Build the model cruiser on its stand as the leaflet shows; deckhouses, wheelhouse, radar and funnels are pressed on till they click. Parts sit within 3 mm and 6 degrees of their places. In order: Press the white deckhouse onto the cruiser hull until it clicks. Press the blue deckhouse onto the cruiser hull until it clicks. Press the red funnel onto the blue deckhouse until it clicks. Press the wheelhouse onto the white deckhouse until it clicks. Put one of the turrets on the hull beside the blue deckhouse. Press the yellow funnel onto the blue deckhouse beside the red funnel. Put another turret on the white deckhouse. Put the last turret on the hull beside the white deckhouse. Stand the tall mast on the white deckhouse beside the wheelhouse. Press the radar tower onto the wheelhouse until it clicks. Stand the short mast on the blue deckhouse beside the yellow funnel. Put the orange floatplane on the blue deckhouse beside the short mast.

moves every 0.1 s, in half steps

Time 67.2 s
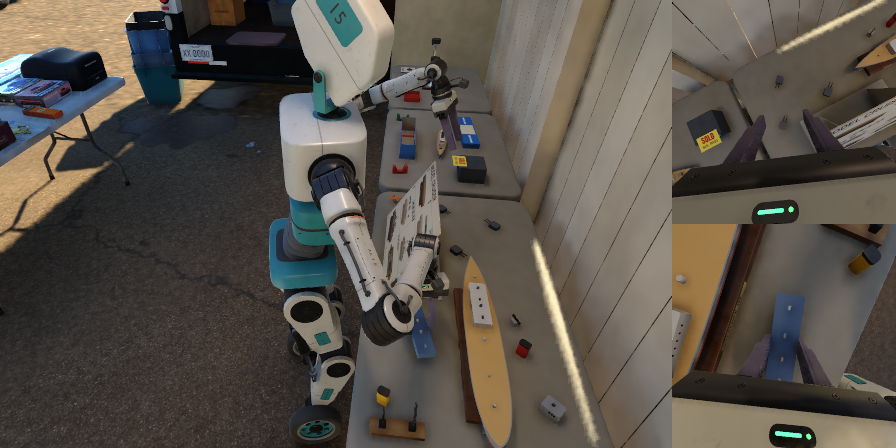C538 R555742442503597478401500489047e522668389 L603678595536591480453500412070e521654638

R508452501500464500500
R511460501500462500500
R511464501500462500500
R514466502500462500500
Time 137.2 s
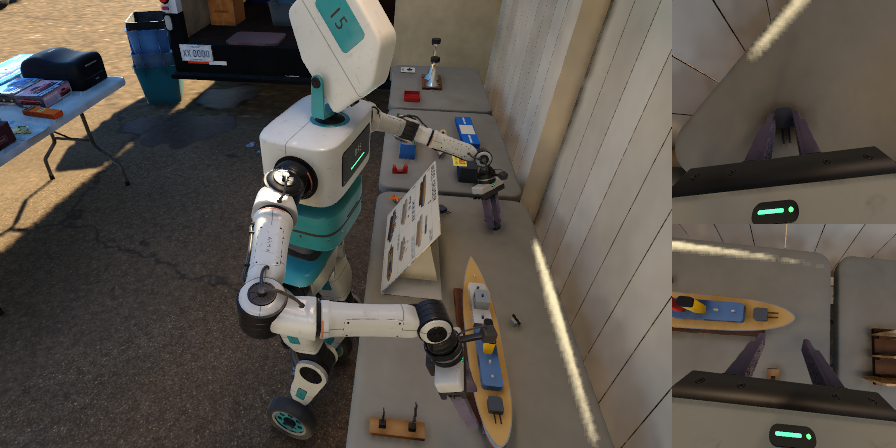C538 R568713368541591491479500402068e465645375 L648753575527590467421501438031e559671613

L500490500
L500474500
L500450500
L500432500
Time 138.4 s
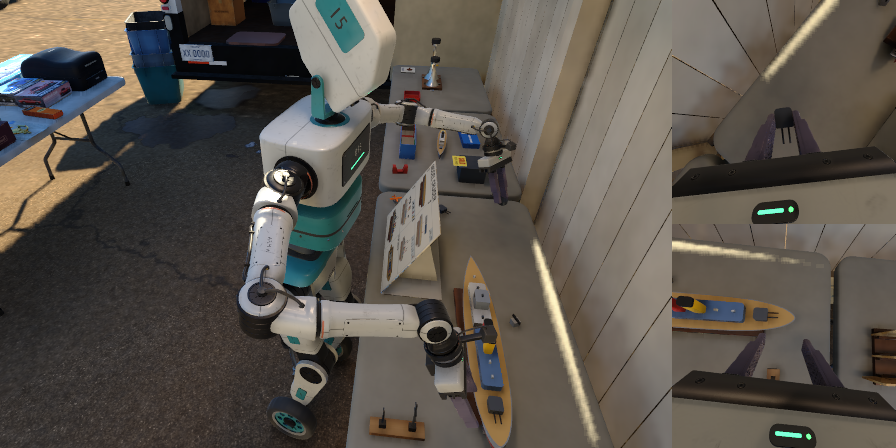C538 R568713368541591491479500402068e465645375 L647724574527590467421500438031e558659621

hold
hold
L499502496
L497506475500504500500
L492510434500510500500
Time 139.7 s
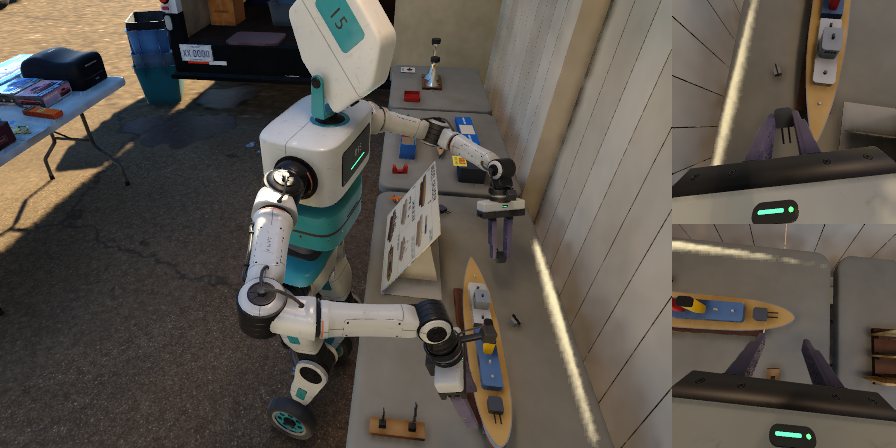C538 R568713368541591491479500402068e465644375 L619721490505591458401501490031e580662588

L394470367497540500500e532472418
L409474401498532501500e521476433
L430484434498524501500e514482451
L457492464500514500500e507486475
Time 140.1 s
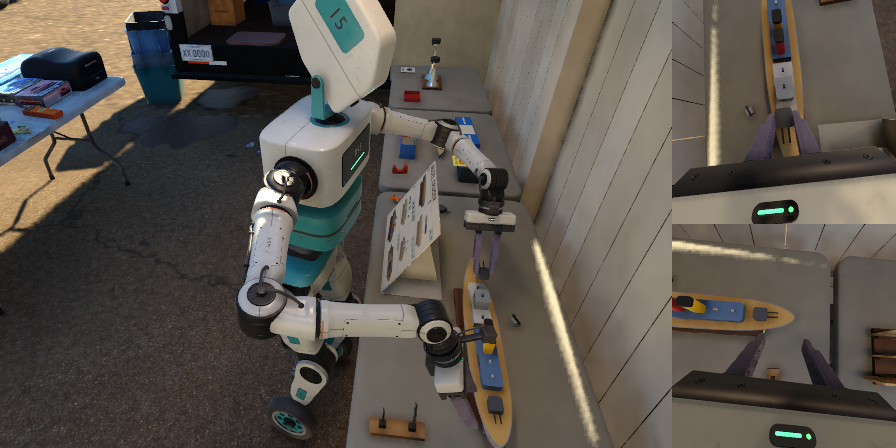C538 R568713368541591491479500402068e465645375 L601716471496591458401501512031e585657573

L483496487498506501500
L498498497498502501500
hold
hold
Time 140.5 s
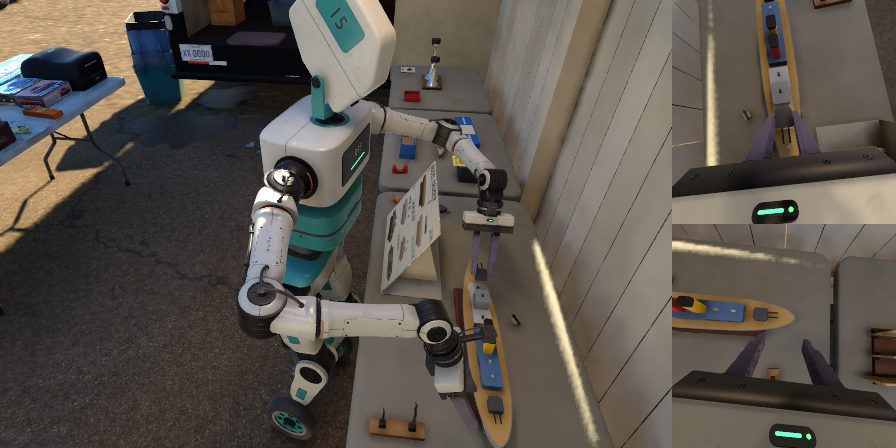C538 R568713368541591491479500402068e465644375 L600716470495590458401501513031e585656572

L501510502
L501520502
L501532502
L500538500
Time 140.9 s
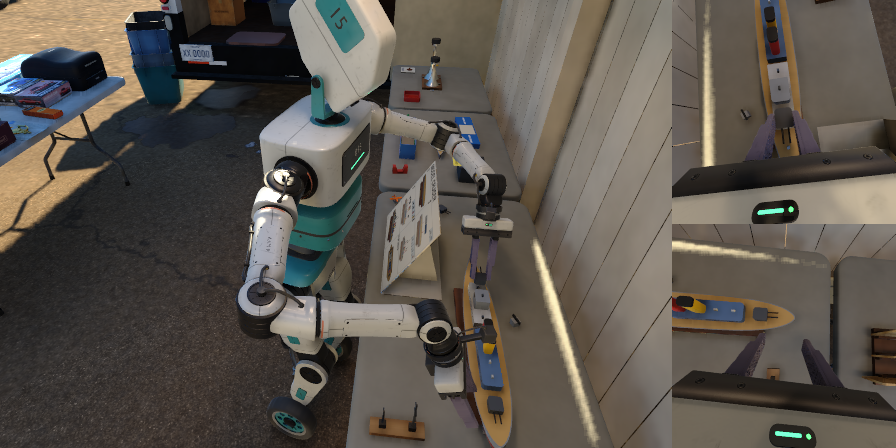C538 R568713368541591491479500402068e465644375 L600721470495590458401501513031e585658572

L500530500
L500518500
L500508500
hold
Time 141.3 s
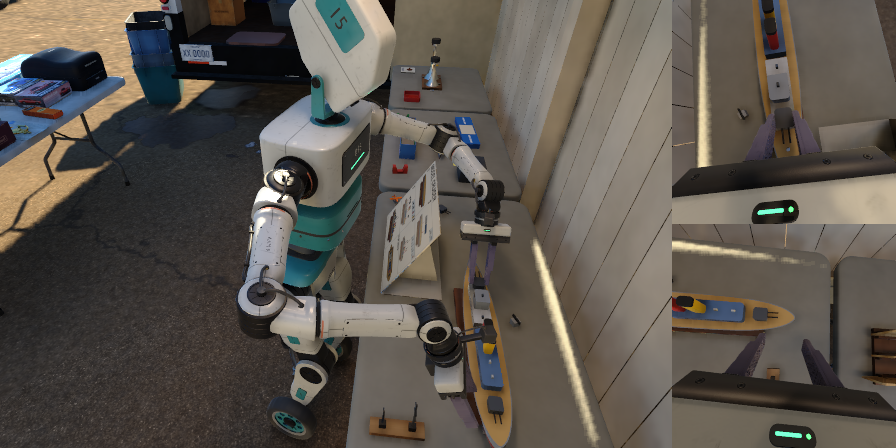C538 R568713368541591491479500402068e465644375 L600725470495590457401501513031e584660571

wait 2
L502502499
L503504498
L502506499
L501506502
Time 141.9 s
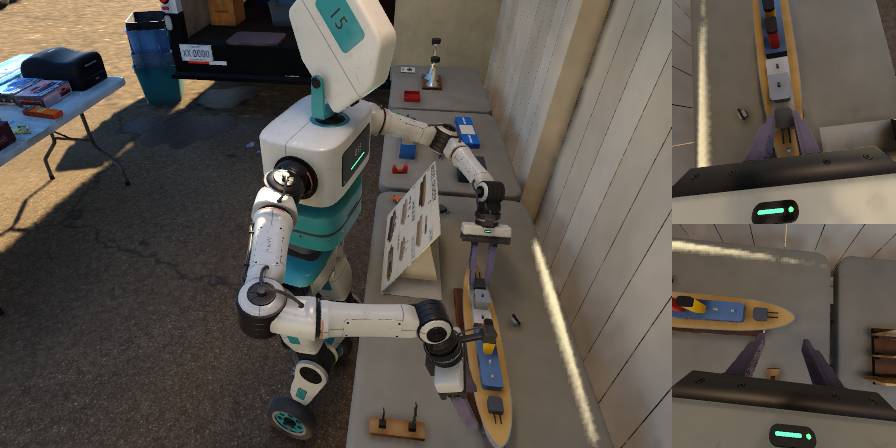C538 R568713368541591491479500402068e465644375 L600726470495590458401501513031e584660571

L501506502
L502508499
L500510500
L500510500
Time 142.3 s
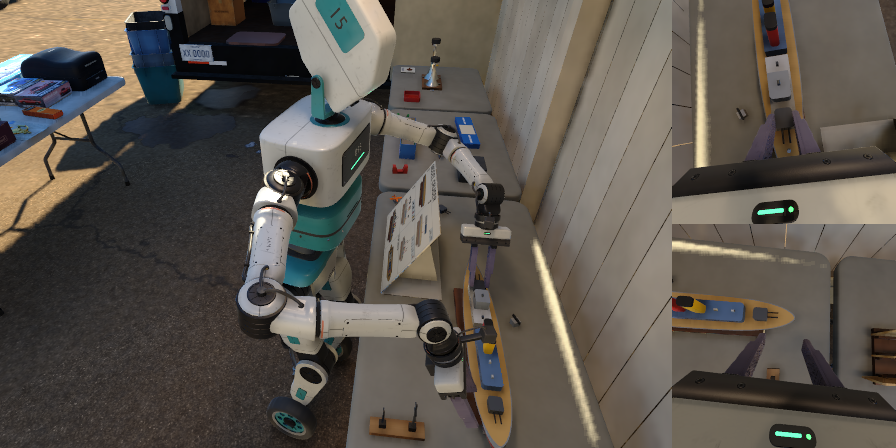C538 R568713368541591491479500402068e465644375 L600728470495590457401501513031e584661571

L500510500
L500508500
L500500500
hold
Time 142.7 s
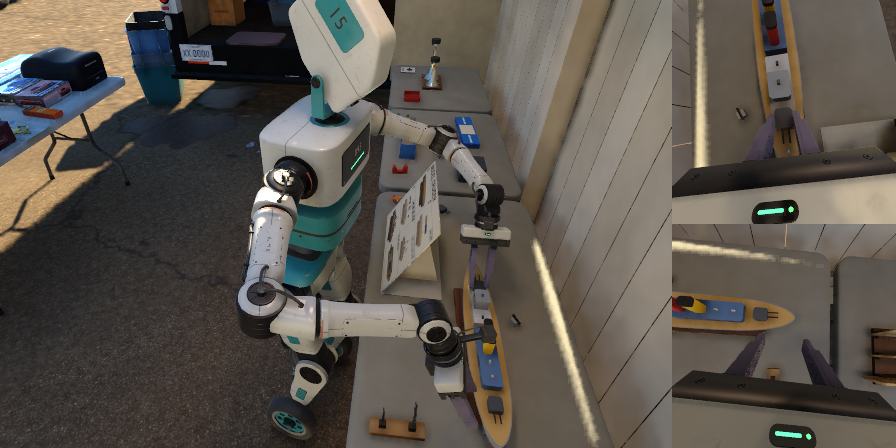C538 R568713368541591491479500402068e465644375 L600728470495590457401501513031e584661571

hold
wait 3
L500500500500500500517
hold
hold
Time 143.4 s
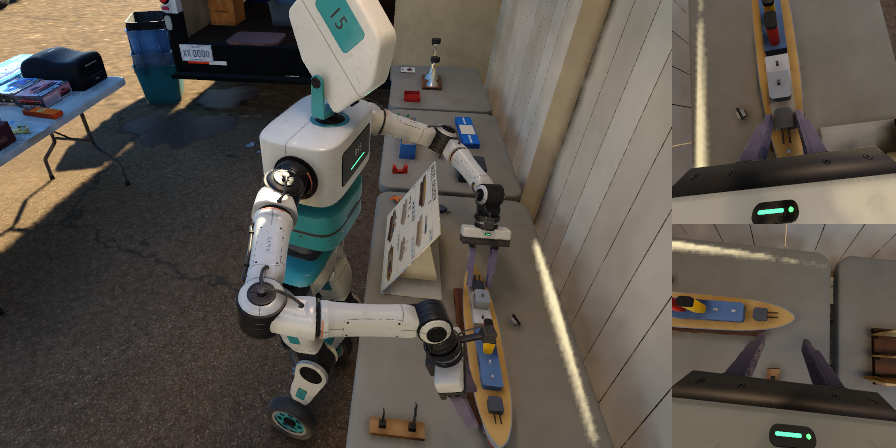C538 R568713368541591491479500402068e465644375 L600728470495590457401501513042e584661571

hold
hold
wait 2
Le492522496
Le484544494
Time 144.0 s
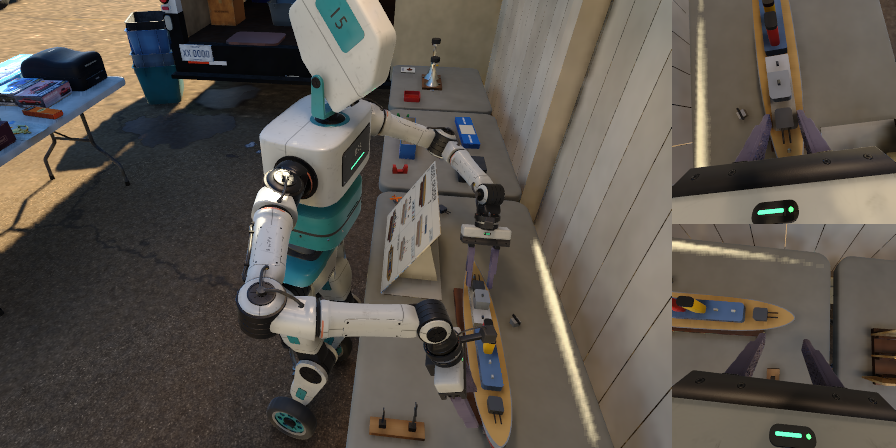C538 R568713368541591491479500402068e465644375 L600728470495590457401501513048e583663571

Le479552491
Le477550489
Le476548488
Le476546483
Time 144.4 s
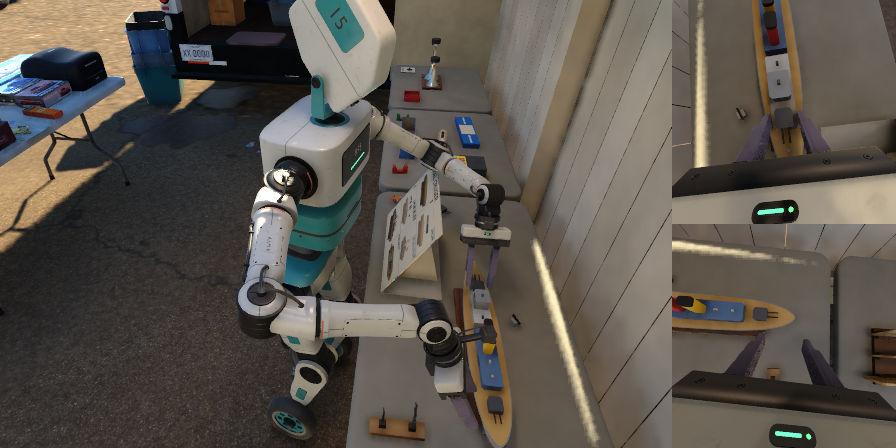C538 R567713368541591491479501402068e465644375 L600728470495590457401501513048e578674569

Le473546480
Le472542478
hold
L500502500502500499500
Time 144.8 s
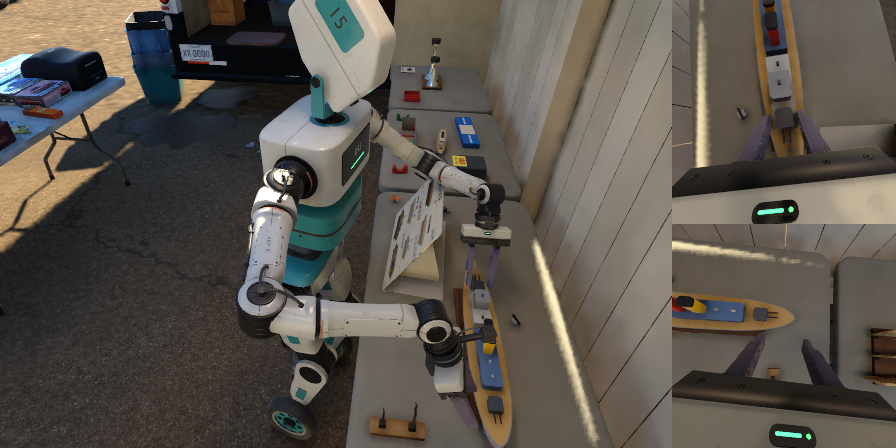C538 R568712368542591491479500402068e465644375 L600727470495590457401501513048e573682565

hold
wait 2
L499500498
L499498498
L499486506
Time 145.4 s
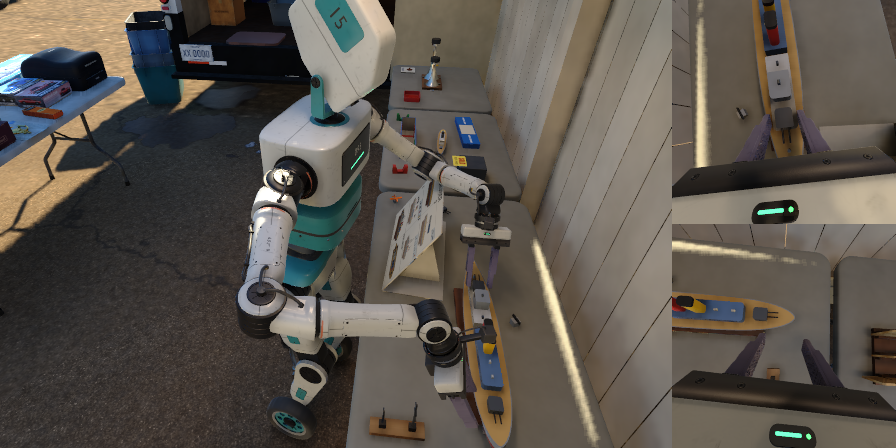C538 R567713368541591491479500402068e465644375 L600728470495591458401501513048e573682565

L501470514
L503442525
L505418531498498501500e516476518
L505402531497496502500e517472517
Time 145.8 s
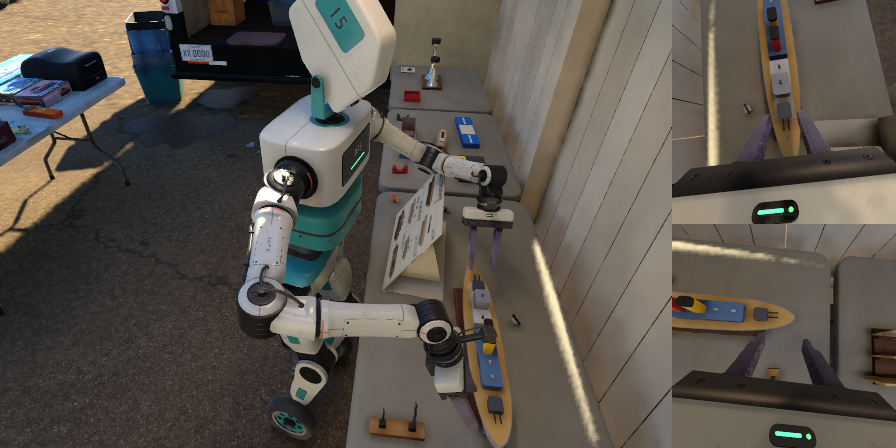C538 R568713368541591491479501402068e465644375 L601713476495590457401501512048e575678569

L503398532494496505500e517470520
L509404543490492507500
L516418560489490508500
L525438576486490508500
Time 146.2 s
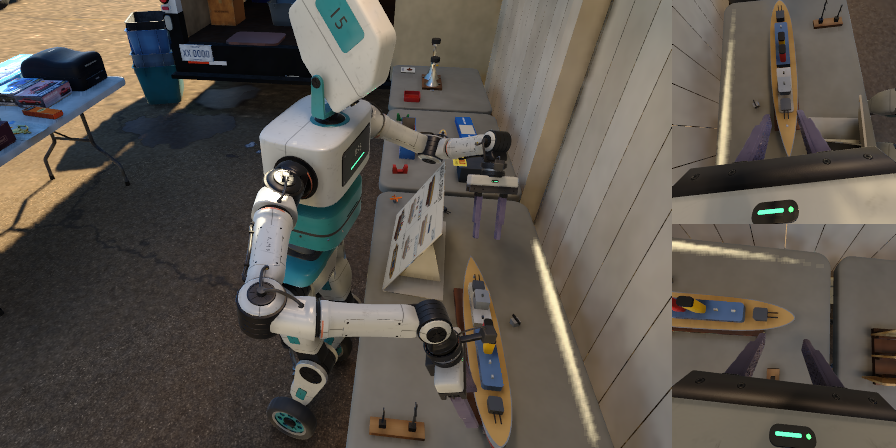C538 R568713368541591492479501402068e465644375 L604693487494586450400497506048e578673577

L532456588481490508500
L535474593479490508500
L536484598477490506503e457508588
L534490599478488504500e448510585
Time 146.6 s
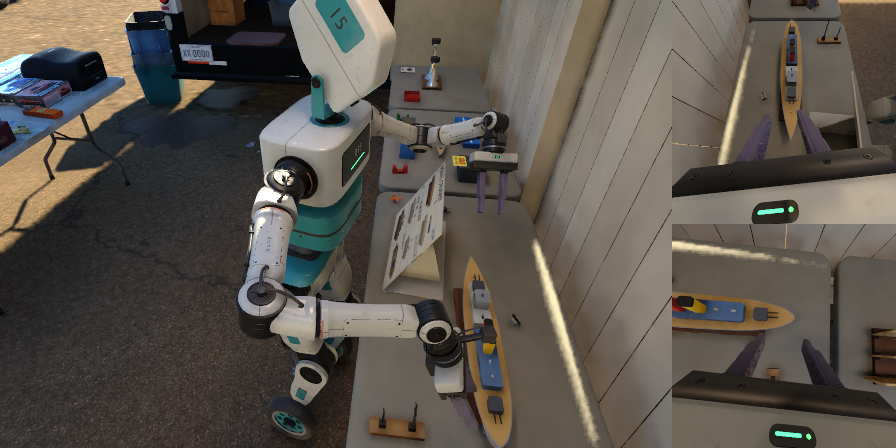C538 R568713368541591492479501402068e465644375 L611687508495576436400492499048e571673596

L531494598478488501504
L525496600480488497500
L519498605484488494506
L507498606486488495500e427490573
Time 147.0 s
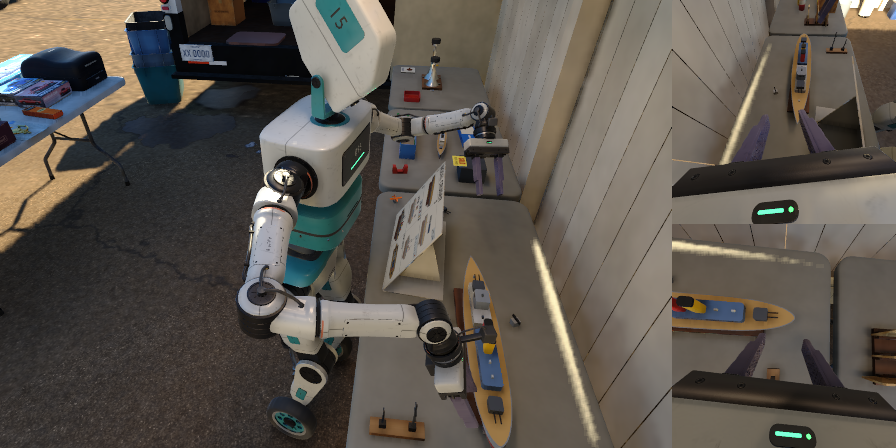C538 R568713368541591492479501402068e465644375 L616686531504566425401494490054e557672615

L500498606491486494500e424492562
L494500608497486492500e424496552
L487500608500486493504e426506538
L480502608506486495500e430518523
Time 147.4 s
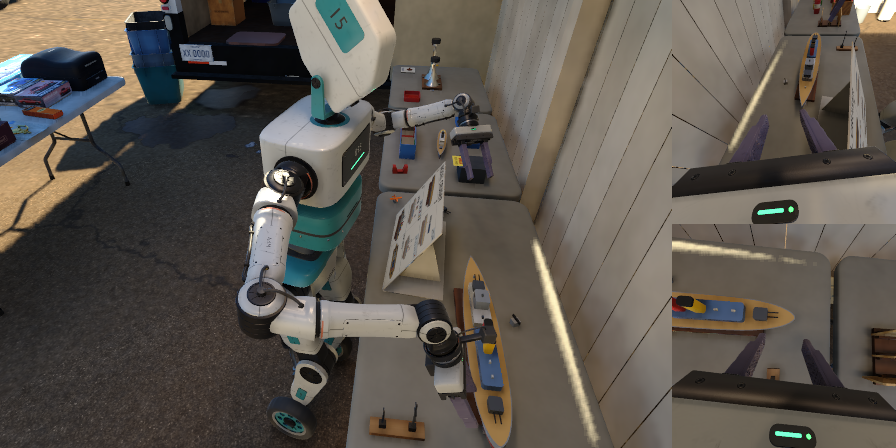C538 R568713368541591492479501402068e465645375 L614686555516563424402500479058e540672626

L474504608512484496500
L470508608516484498500
L465512609518484502504
L464520607522482504500
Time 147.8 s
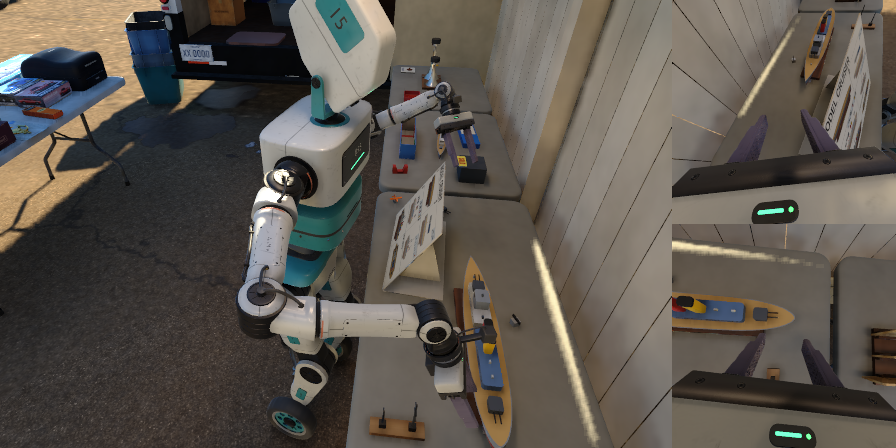C538 R568713368542591492479501402068e465645375 L608687579526571435406505468062e527676629

L463530606525482507500
L466546601524480510500
L469564594523480515500e451496508
L475586578523482518500e452486512
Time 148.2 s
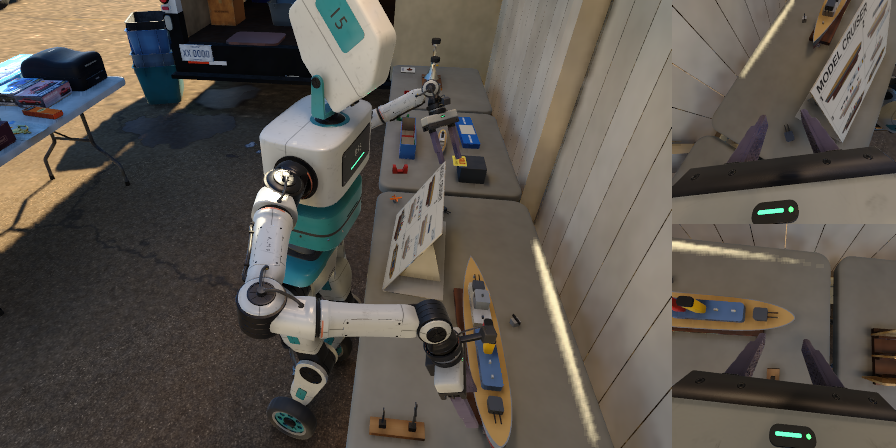C538 R568712368541591492479501402068e465644375 L601698600528583452411504455062e516677630

L480598561522482516500e460492506
L488608541519484516500
L496610522516486516500
L502610506514490512500
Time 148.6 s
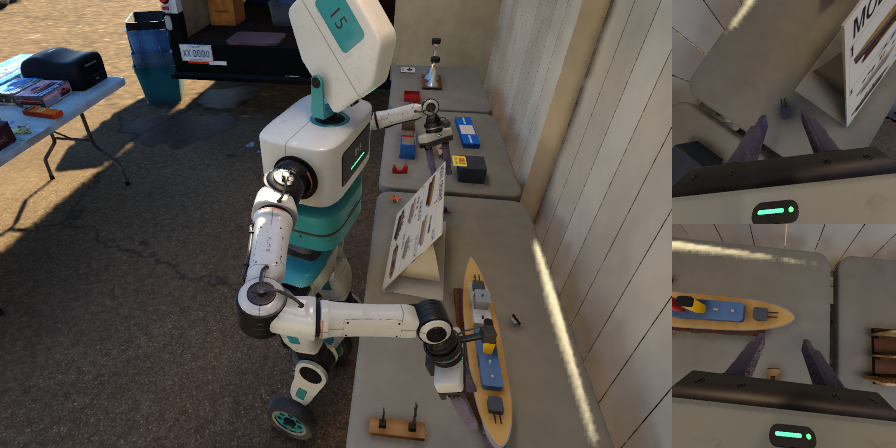C538 R567713368541591491479500402068e465644375 L599722607522592466416500446062e510676630

L503608498510492507500
L505594494507494503500
L505574494504498502500
L504550495
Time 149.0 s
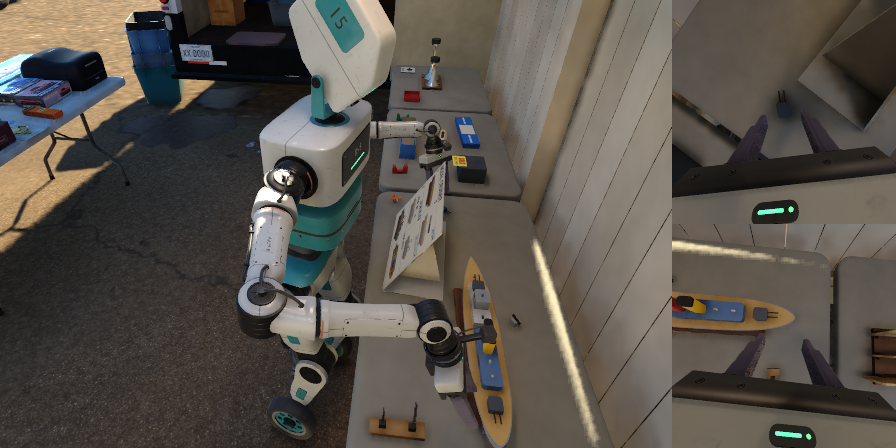C538 R568713368541591491479500402068e465644375 L600739606520594471417500444062e511679628

L502530496
L500514497
hold
hold
hold
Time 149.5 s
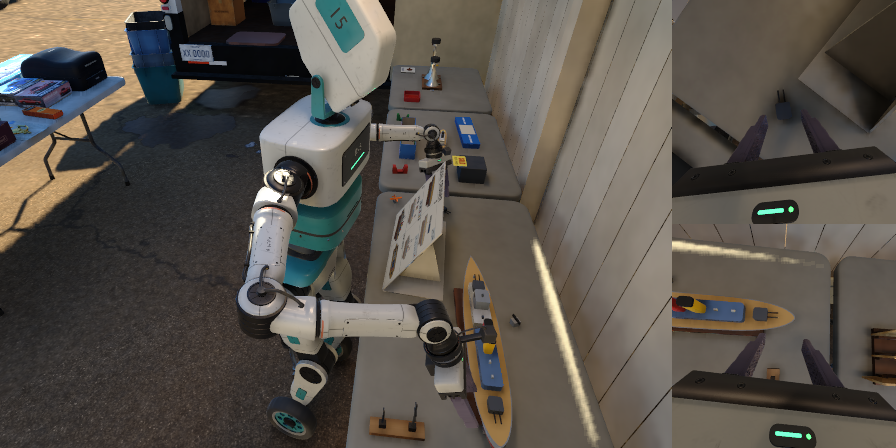C538 R568713368541591491479500402068e465644375 L600743606520594471417500444062e511680628

L503510498500498500494
L507524493
L509534489498498501500
L511538487497498500500
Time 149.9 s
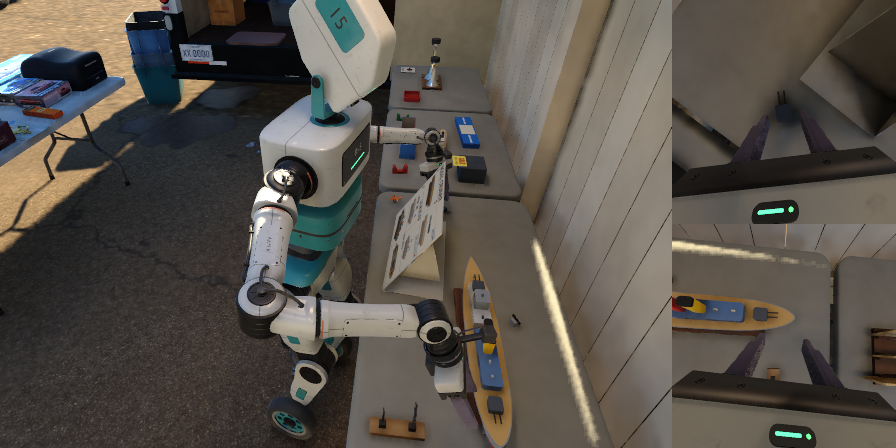C538 R568713368541591491479500402068e465644375 L601748604520594471418500443056e512682627

L507532490499498498500
L504522492
hold
L500502500
